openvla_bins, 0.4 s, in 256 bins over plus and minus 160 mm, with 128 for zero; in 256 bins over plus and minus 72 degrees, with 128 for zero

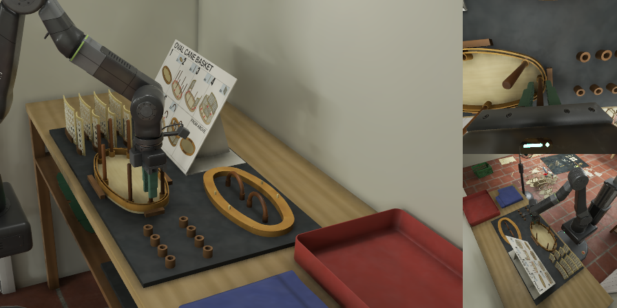R -200 88 1524, -3 90 44, 46 40 -79, 24. Base. Camera 824, 4 -90 -44

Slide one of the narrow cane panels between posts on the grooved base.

129 72 102 128 127 128 56 128 128 128
